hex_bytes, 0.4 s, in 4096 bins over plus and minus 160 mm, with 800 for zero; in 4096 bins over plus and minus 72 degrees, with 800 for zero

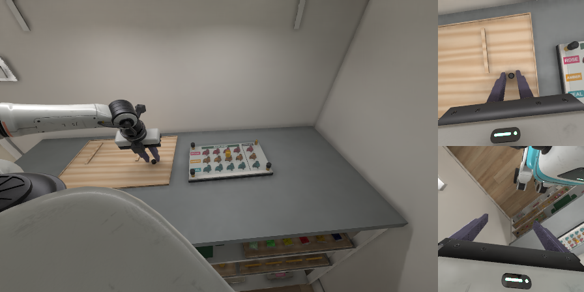R 321 104 -81, 0 100 0, -73 0 68, 128. L -267 454 482, -5 94 34, 99 0 12, 29. Base. Head 43 39. Camera 487, 0 63 78, 100 0 0

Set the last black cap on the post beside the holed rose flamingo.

8008008008008008000007CF801867800800800C5F800800800800800
